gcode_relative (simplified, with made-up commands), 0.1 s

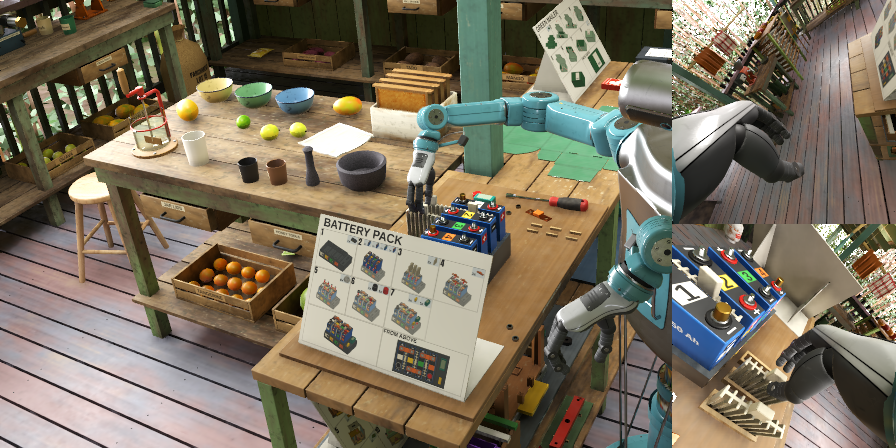R 521 -434 997, 0 0 -100, 64 77 0, 28, tips 15 25 125, 21 68 126, 4 68 125. L 449 431 1195, 0 0 -100, -100 -1 0, 43, tips 15 -18 125, 21 -76 126, 5 -76 126. Base. Camera 826 1328 2036, -4 -86 -51, -99 12 -12

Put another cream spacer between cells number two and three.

T1 G91 G1 X0.0 Y0.0 Z0.0 A0.0 B0.0 C0.0 S25.1
T1 M100 (thumb) -0.1 3.5 0.0
T1 M100 (index) 0.0 -3.5 0.0
T1 M100 (middle) 0.0 -2.5 0.0
